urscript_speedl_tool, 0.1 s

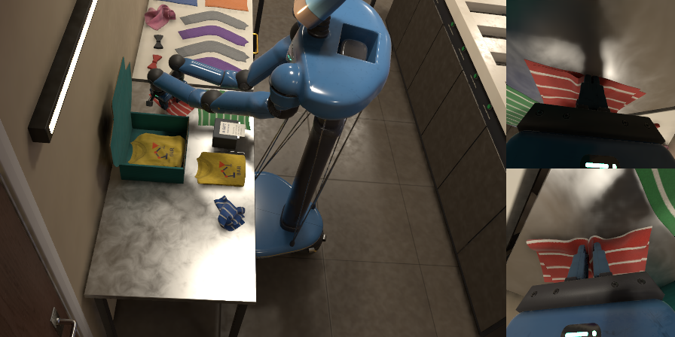R -159 1639 1668, 0 100 0, 80 0 -60, 15. L -210 1635 1605, 13 97 19, -80 0 60, 2. Base. Camera 1653, 10 79 61, 99 -13 0

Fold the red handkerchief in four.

speedl(in_tool([0.000, 0.000, 0.000, -0.03, 0.02, 0.00]), a=5) # right
rq_move(219) # right
speedl(in_tool([0.000, 0.000, 0.000, 0.00, 0.00, 0.00]), a=5) # left
rq_move(255) # left
set_base([0.000, 0.000, 0.00])
